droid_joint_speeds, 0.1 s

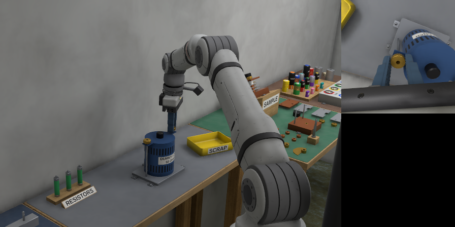R joints 47 57 57 0 65 119, 541 -524 952, 0 0 -100, -23 97 0, 24. Torso joints 541. Camera -109 852 1603, 40 -84 -37, -90 -44 4

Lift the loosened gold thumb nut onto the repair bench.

[0.00, 0.00, 0.01, 0.02, -0.01, -2.17, 0.88, 0.000]
